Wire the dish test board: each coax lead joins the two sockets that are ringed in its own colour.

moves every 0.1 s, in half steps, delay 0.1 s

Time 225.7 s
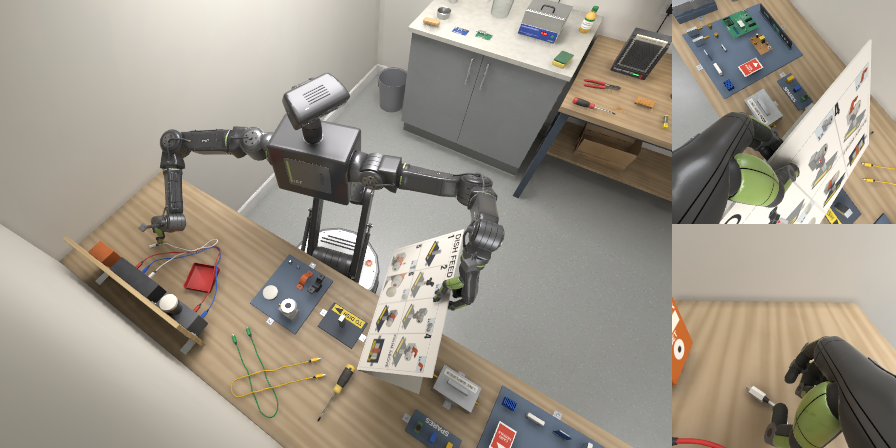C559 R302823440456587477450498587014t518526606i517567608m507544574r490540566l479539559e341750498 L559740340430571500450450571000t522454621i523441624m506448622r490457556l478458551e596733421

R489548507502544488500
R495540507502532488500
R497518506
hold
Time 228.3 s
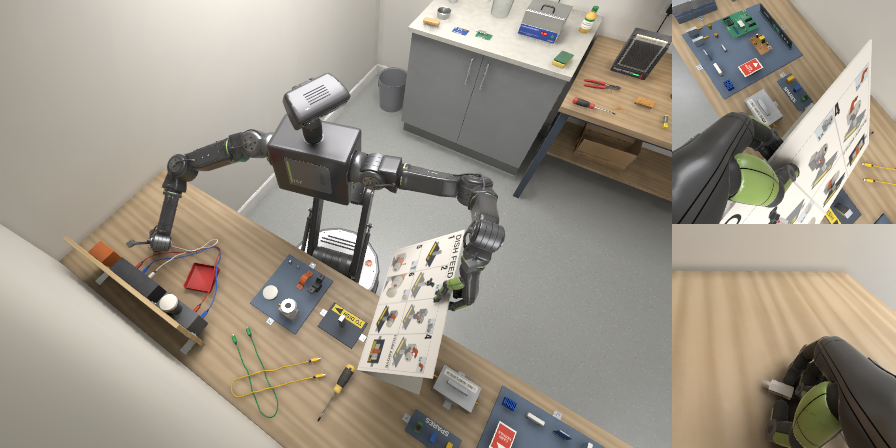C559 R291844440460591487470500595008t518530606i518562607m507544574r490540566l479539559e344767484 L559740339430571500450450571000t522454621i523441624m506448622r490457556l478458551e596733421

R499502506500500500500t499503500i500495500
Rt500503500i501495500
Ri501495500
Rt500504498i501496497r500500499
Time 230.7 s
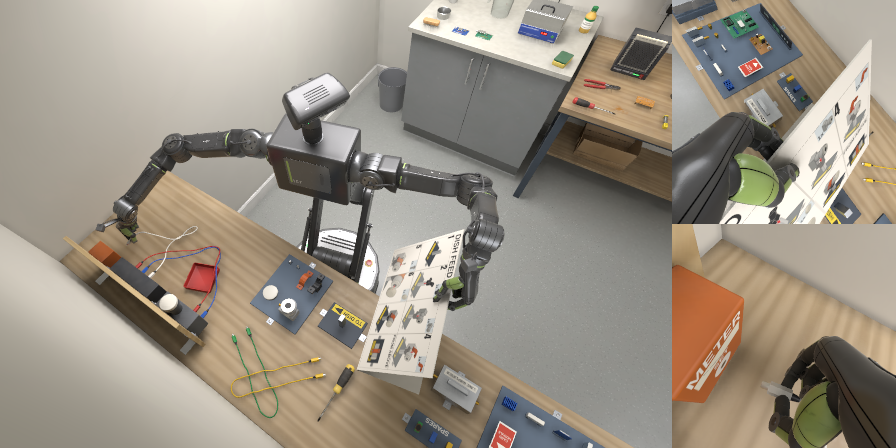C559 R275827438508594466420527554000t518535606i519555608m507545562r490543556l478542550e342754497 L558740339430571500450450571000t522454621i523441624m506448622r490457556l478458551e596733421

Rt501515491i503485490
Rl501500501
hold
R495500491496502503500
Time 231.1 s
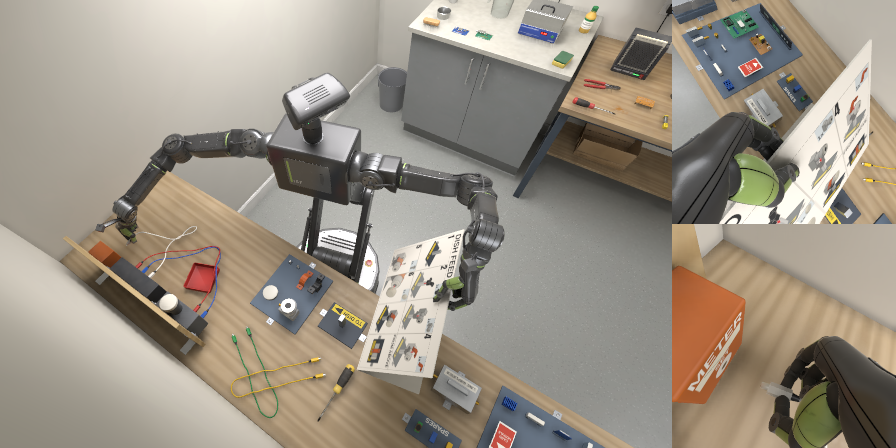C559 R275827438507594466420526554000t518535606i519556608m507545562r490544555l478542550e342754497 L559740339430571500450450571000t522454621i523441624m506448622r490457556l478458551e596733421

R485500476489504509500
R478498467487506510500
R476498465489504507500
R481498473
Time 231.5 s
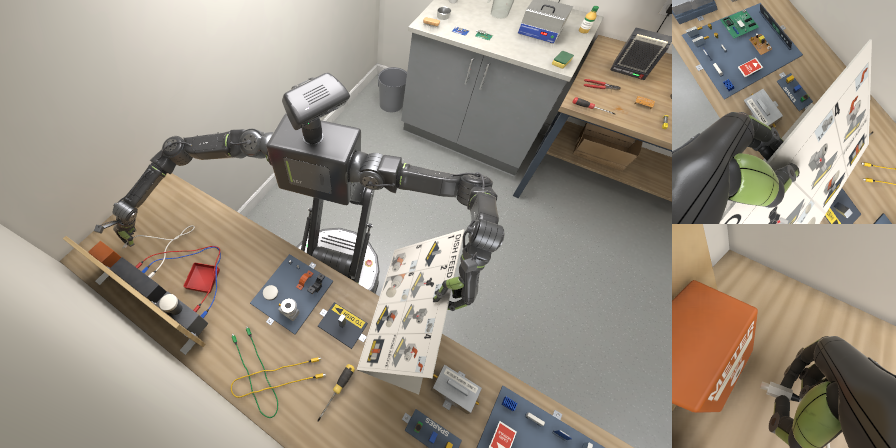C559 R272827434502592460420526555000t518535606i519556608m507545562r490544555l478542550e342756494 L558740339430571500450450571000t522454621i523441624m506448622r490457556l478458551e596733421

R491498489
hold
hold
hold
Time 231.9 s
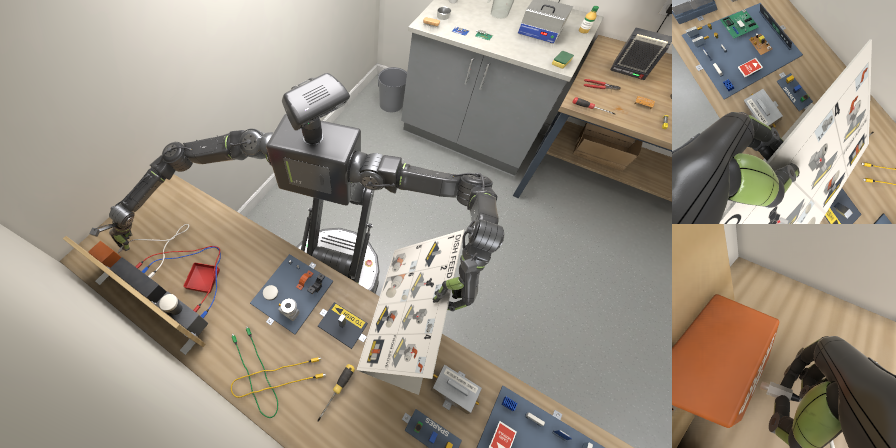C559 R270827430501591458421526555000t518535606i519556608m507545562r490544555l478542550e342758490 L558740339430571500450450571000t522454621i523441624m506448622r490457556l478458551e596733421

hold
R498498498
R495498495
R495498495
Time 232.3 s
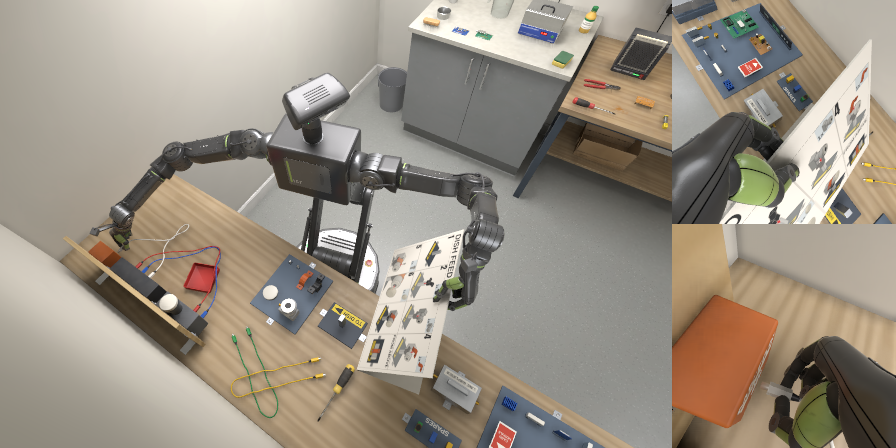C559 R269827430501591458421526555000t518535606i519556608m507545562r490544555l478542550e342758490 L558740339430571500450450571000t522454621i523441624m506448622r490457556l478458551e596733421

R497498496
R499498496
R497496496
R497496494t503518489i504482488m500500501r500499500
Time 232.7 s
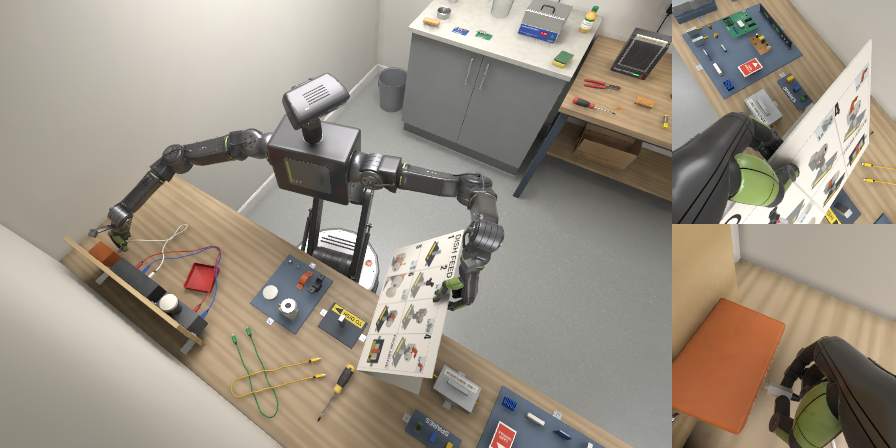C559 R268827429501591458421526555000t518535606i519556608m507545562r490544555l478542550e342759488 L558740339430571500450450571000t522454621i523441624m506448622r490457556l478458551e596733421

R497496492t503521486i504480485
Rt504524483i505477482
Rt505527480i506475479
Rt505529477i507473476
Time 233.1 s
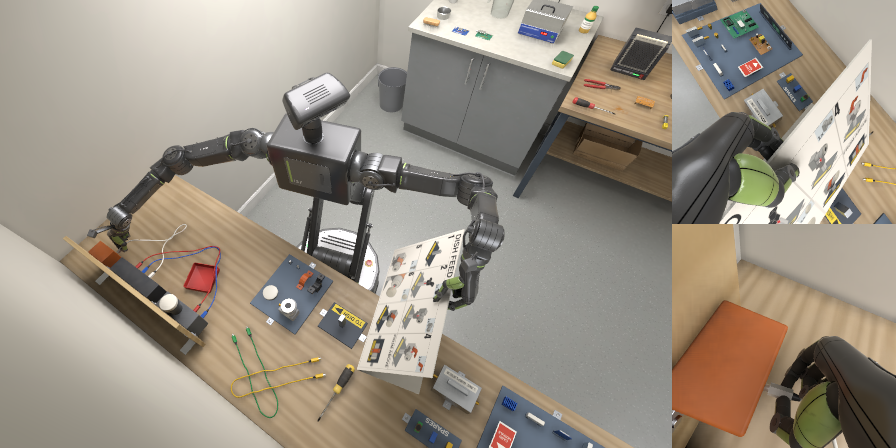C559 R268827428501591458421526555000t517535606i519556608m507545563r490543556l478542550e342759487 L559740340430571500450450571000t522454621i523441624m506448622r490457556l478458551e596733421

Rt506530476i508472475
hold
Ri508472474
hold
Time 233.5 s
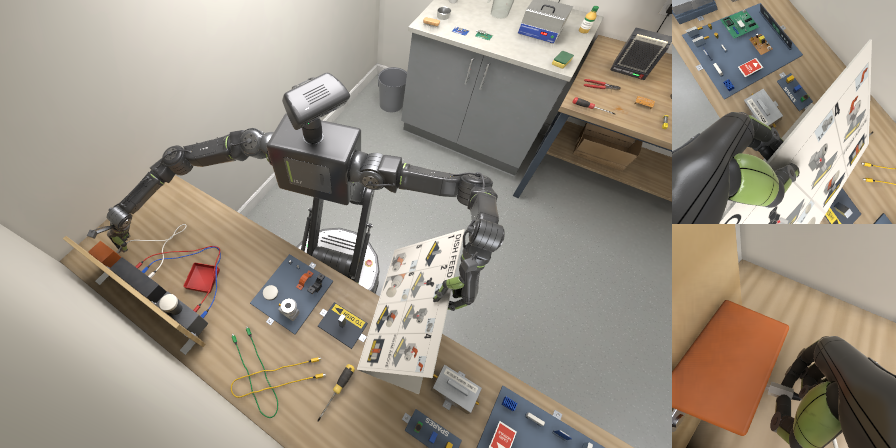C559 R268827428501591458421526555000t517536606i519556608m507545563r490543556l478542550e342759486 L559740340430571500450450571000t522454621i523441624m506448622r490457556l478458551e596733421

hold
hold
hold
R497496496e499494492
R495496491
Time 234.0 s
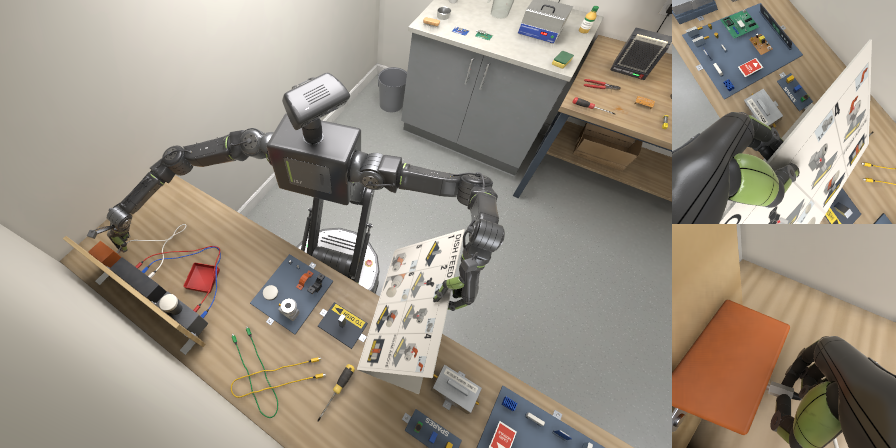C559 R268827428501591458421526555000t517536605i519557607m507545563r490543556l478542550e342759486 L559740340430571500450450571000t522454621i523441624m506448622r490457556l478458551e596733421

hold
hold
hold
R503496506
R512496518
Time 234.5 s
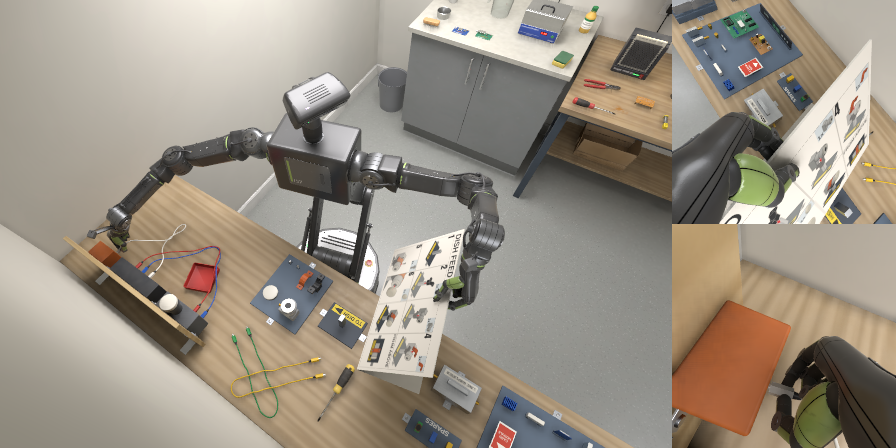C559 R268827428501591458421526555000t517537605i519557607m507545563r490543556l478542550e342759485 L559740340430571500450450571000t522454621i523441624m506448622r490457556l478458551e596733421

R518498531
R525498545
R528496548
R527498542t503525481i507473479m500500499
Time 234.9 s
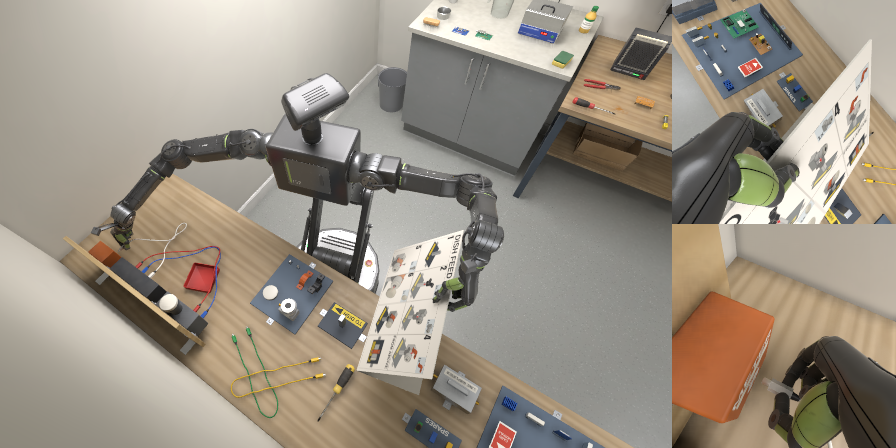C559 R271827432501591458421526555000t520537605i519557607m507545563r490543556l478542550e341756494 L558740339430572500449450571000t522454621i523441624m506448622r490457556l478458551e596733421

R515500524t502521485i506476483m500501498r500501498l500501499
R505500509t501518488i505479486m500501497
Rt501514492i504483490
Rt500513493i503484491m499500500
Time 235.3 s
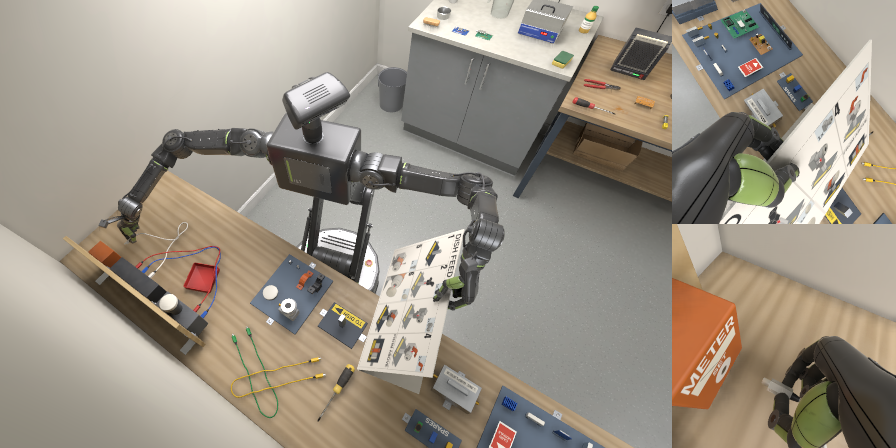C559 R275827438501591458420526555000t520536605i519556607m507546561r490544554l478543550e342752500 L559740340430571500450450571000t522454621i523441624m506448622r490457556l478458551e596733421

R498498498t500513492m500500502r500500501l500499501
R490498485500492500500
R482498467500482500500
R477498461500484500500
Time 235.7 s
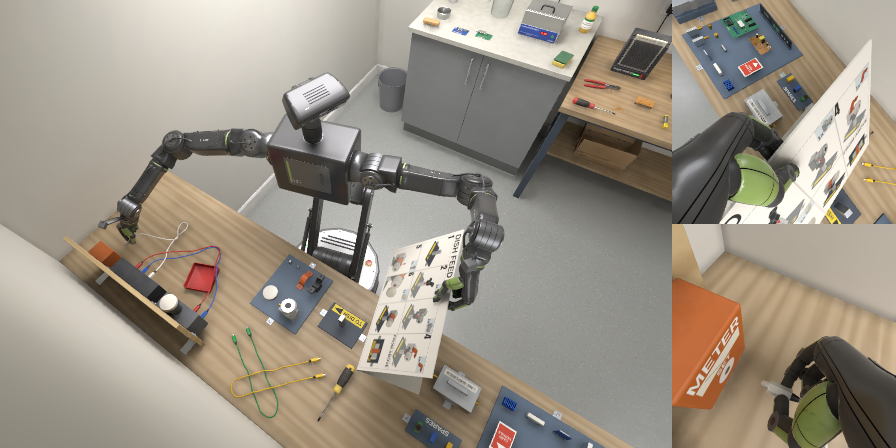C559 R274827436502591458419526553001t519535606i519556608m507546562r490544555l478542550e342753499 L559740339430571500450450571000t522454621i523441624m506448622r490457556l478458551e596733421

R480498467500492500500
R488498482
hold
R500496502498500502500
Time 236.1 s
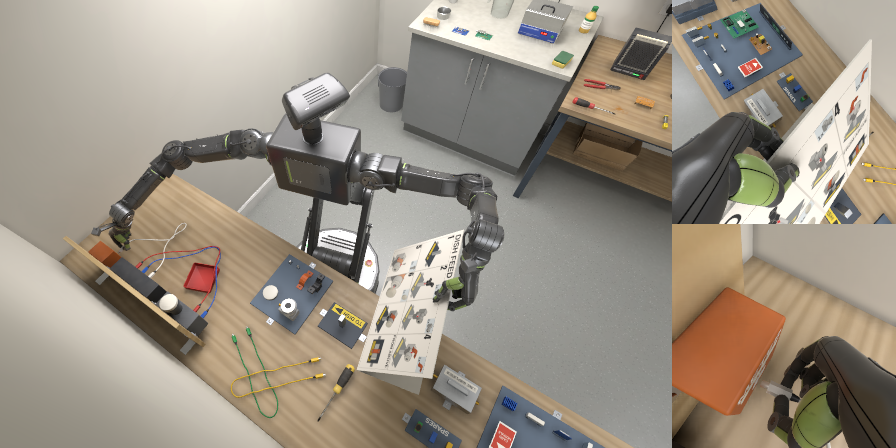C559 R270827430505591459416526547001t519535606i519556608m507546562r490544555l478542550e342757491 L558740339430571500450450571000t522454621i523441624m506448622r490457556l478458551e596733421

hold
hold
R498500498
R497500494
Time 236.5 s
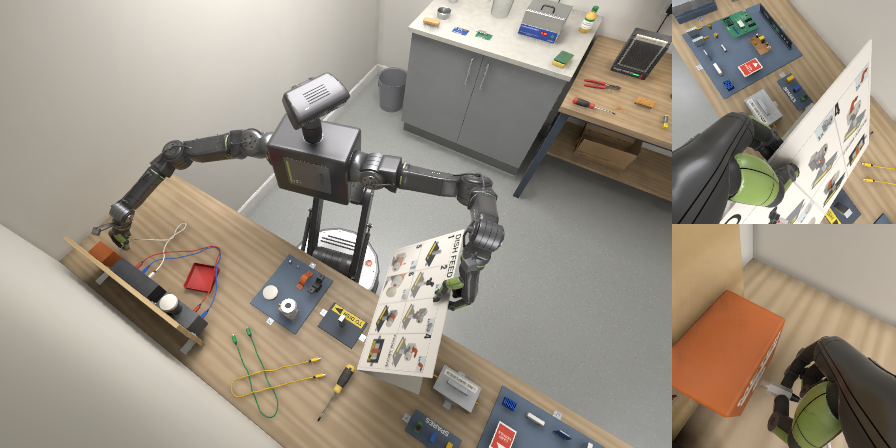C559 R270827430505590458415526547001t519535606i519556608m507546562r490544555l478542550e342757491 L558740339430571500450450571000t522454621i523441624m506448622r490457556l478458551e596733421

R497498494
R497496496
R497496494t502518489i504482487m500499501
R497498492t502521487i504479485
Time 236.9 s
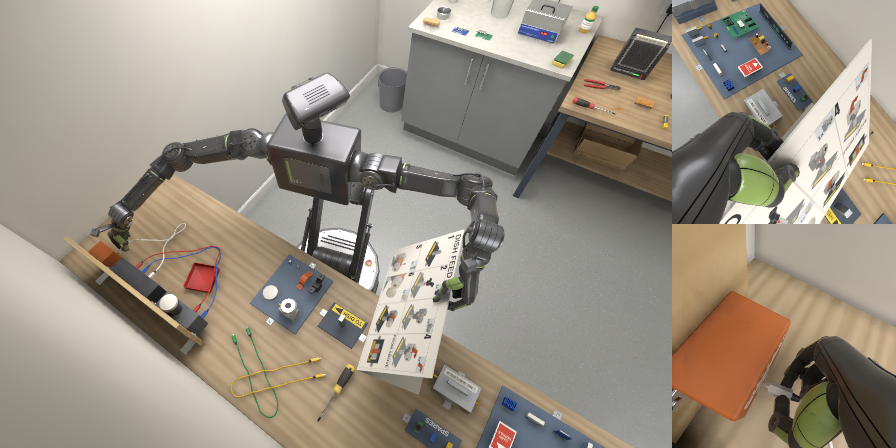C559 R269827429505591458416526547001t518535606i519556608m507546562r490544555l478542550e342758490 L558740339430571500450450571000t522454621i523441624m506448622r490457556l478458551e596733421

R495498491t504524484i506477482
R495498489t505526481i507475479
Rt506529478i507473476
Rt507530476i508472474
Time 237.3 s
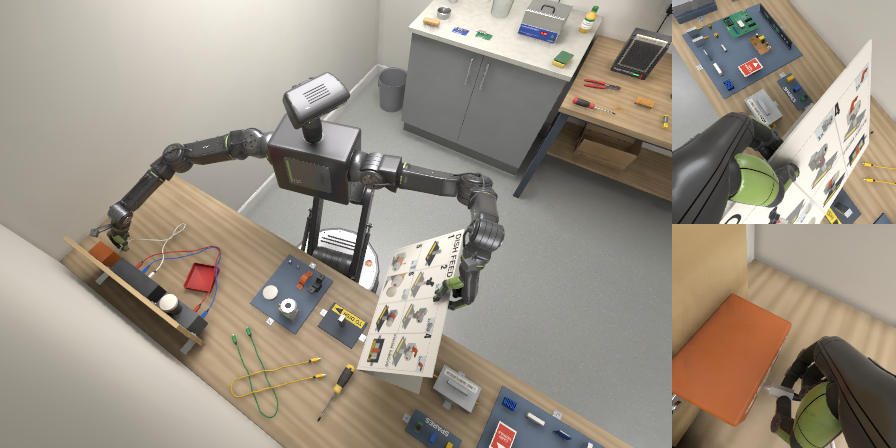C559 R268827429505591458416526547000t516535606i519556607m507545563r490544555l478542550e342759488 L559740340430571500450450571000t522454621i523441624m506448622r490457556l478458551e596733421

hold
hold
R509496507
R519498525
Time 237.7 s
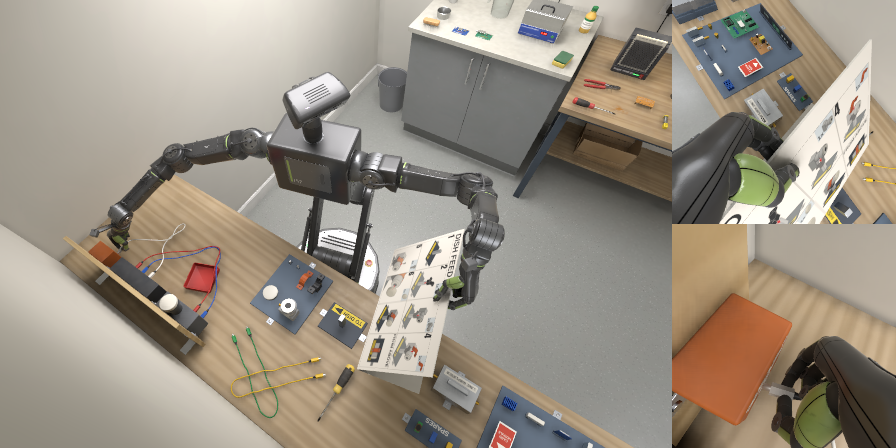C559 R268827428505591458416526547000t516536605i519557607m507545563r490544555l478542550e342759488 L559740340430571500450450571000t522454621i523441624m506448622r490457556l478458551e596733421

R530500546
R533500555t503525481i507473478m500500499
R523498539t502522485i506476482m500501498r499500499l500501499
Rt501518489i505479486
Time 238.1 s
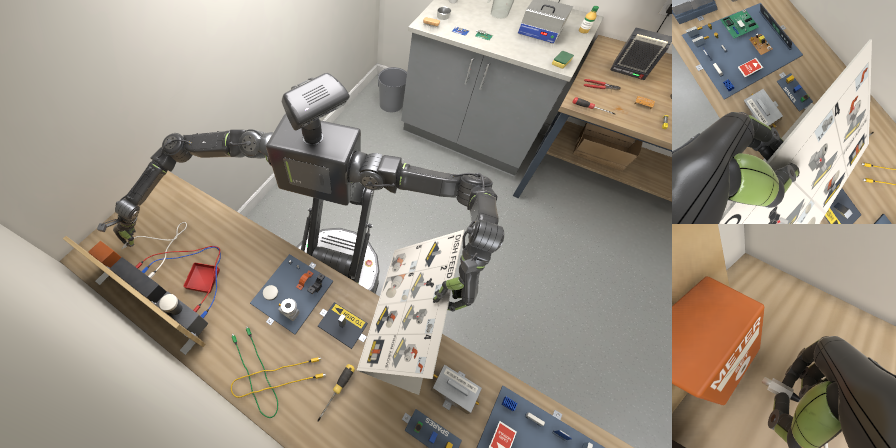C559 R274827435504591458415526546000t520537605i519557607m507545563r490544555l478542550e342753499 L558740339430571500449450571000t522454621i523441624m506448622r490457556l478458551e596733421

R502498500t501514492i504483490l501500500
Rt500513493i503484491m500500501
R498498498r500500501
R488496486t500514492
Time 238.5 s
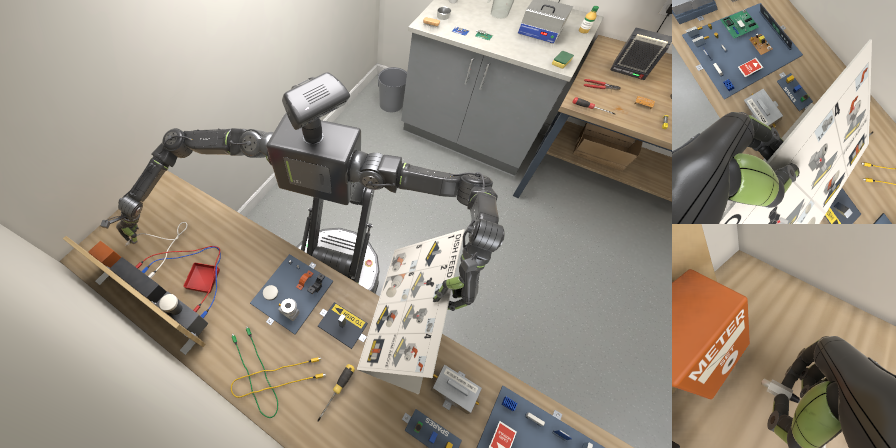C559 R275827437505590458415526546001t520535606i519556608m507546561r489544555l478542550e342752501 L558740339430571500450450571000t522454621i523441624m506448622r490457556l478458551e596733421

R479492471500498500500
R476494465
R478496469
R488498480
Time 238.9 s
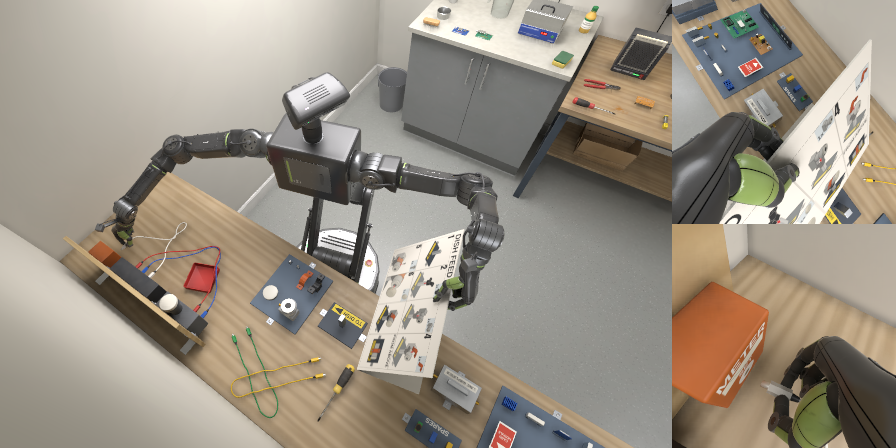C559 R271827432505591458415526546001t519535606i519556608m507546562r489544555l478542550e342756495 L559740339430571500450450571000t522454621i523441624m506448622r490457556l478458551e596733421

hold
hold
hold
hold
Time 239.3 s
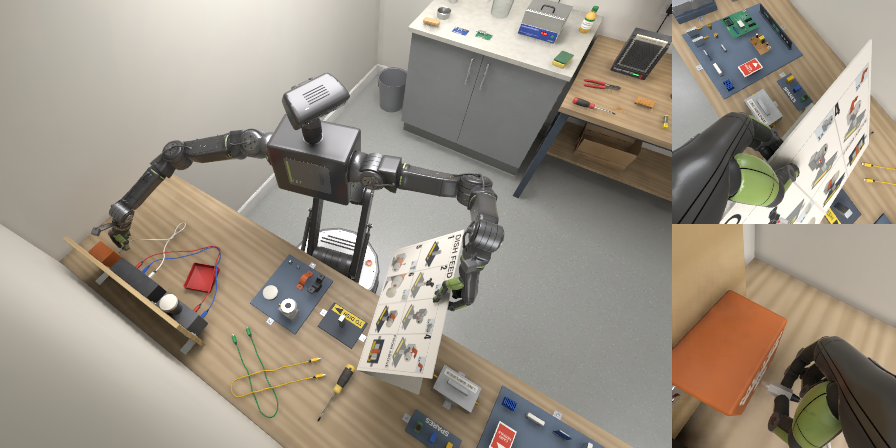C559 R270827429505591458415526546001t519535606i519556608m507546562r489544555l478542550e342757492 L558740339430571500450450571000t522454621i523441624m506448622r490457556l478458551e596733421

R500498502
R498498500
R497496496
R497496496
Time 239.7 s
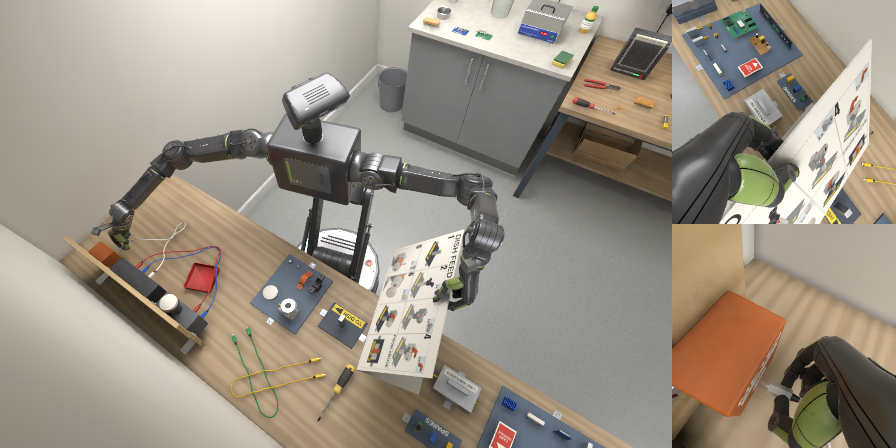C559 R270827430505591458415526546001t519535606i519556608m507546562r489544555l478542550e342757491 L558740339430571500450450571000t522454621i523441624m506448622r490457556l478458551e596733421

R497498496
R495498495
R495496493500500500500t502516491i503483488l500500501
R495496491t503520488i504480485
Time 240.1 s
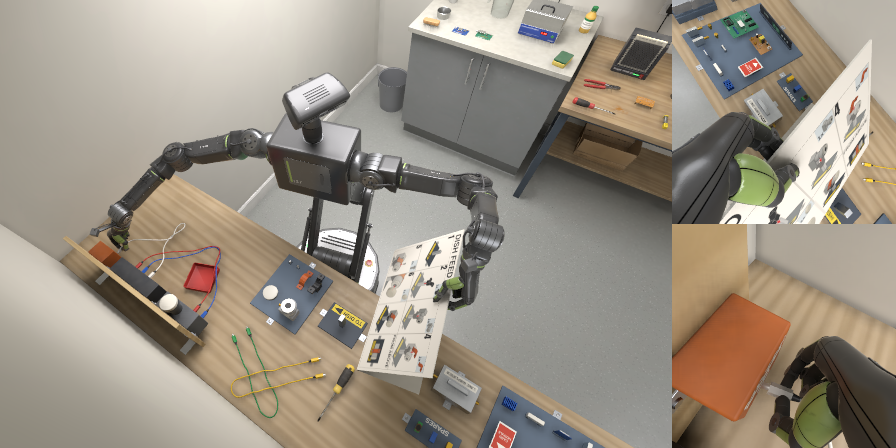C559 R269827429505591458415526546001t518535606i519556608m507546562r489544555l478542550e342758489 L559740339430571500450450571000t522454621i523441624m506448622r490457556l478458551e596733421

R495498489t505523485i505478483
Rt506525482i506476480
R497496490t507528479i507474477
Rt507530476i507473475
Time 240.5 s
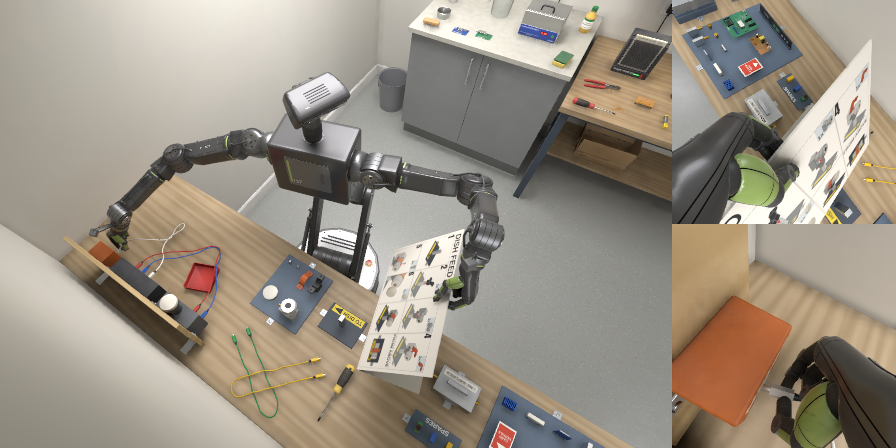C559 R268827429505591459415526547000t516535606i519555607m507546562r489544556l477542551e342759488 L559740340430571500450450571000t522454621i523441624m506448622r490457556l478458551e596733421

hold
hold
hold
R509498507
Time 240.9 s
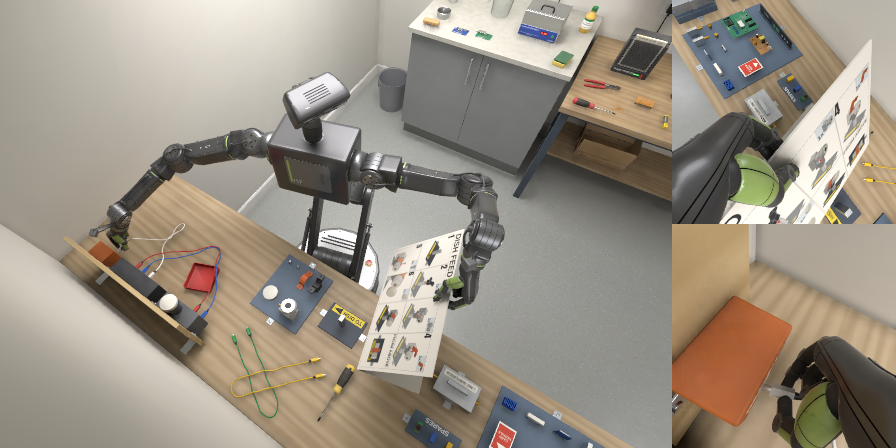C559 R268827429505591459415526546000t515536606i519556607m507546562r489544556l477542551e342759488 L559740340430571500450450571000t522454621i523441624m506448622r490457556l478458551e596733421

R521498525
R530500546
R533498555t506525481i507474479l501500500
R523496539t505522485i505476483m500500498r500501498l500500498
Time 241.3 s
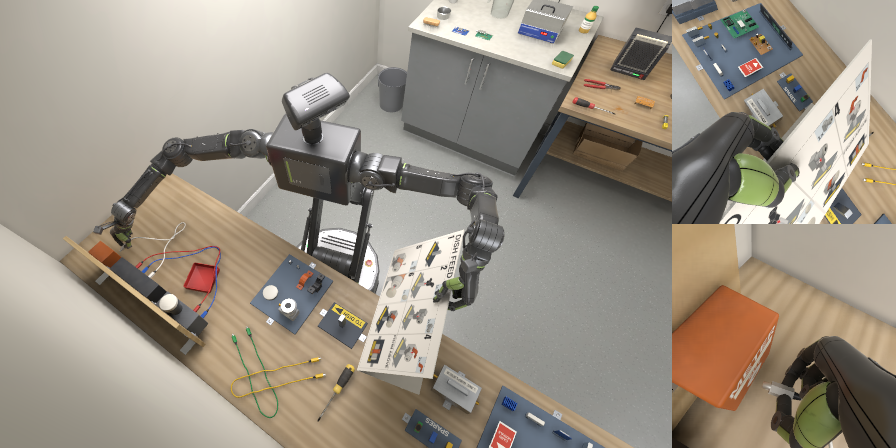C559 R272827432505591458415526546000t517537605i519556607m507546562r489544556l477542551e342755496 L558740339430571500449450571000t522454621i523441624m506448622r490457556l478458551e596733421

Rt504518488i504480487l500501498
Rt503515491i504483490
Rt502513493i503485491m500500501l501500501
Rr500500501
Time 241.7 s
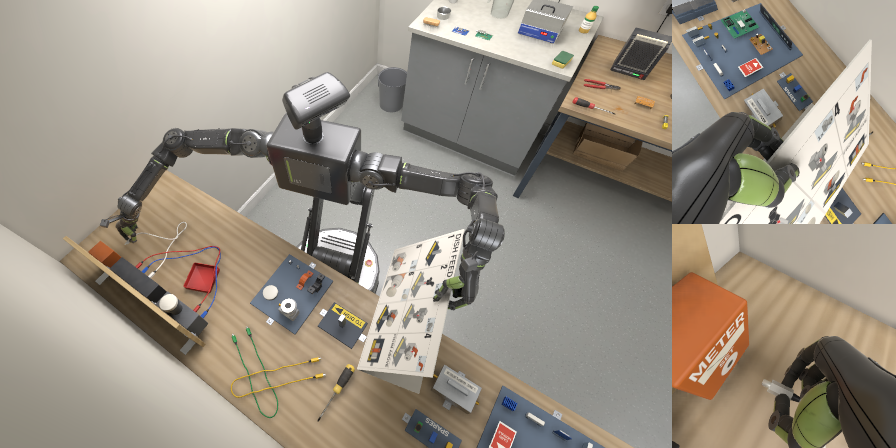C559 R275827437505591458415526546000t519536605i519556607m507546560r490544554l477543549e342752502 L559740340430571500450450571000t522454621i523441624m506448622r490457556l478458551e596733421

Rl501499501
R495500493502504498500
R483502478509508495500e496522449
R476502465509510495500
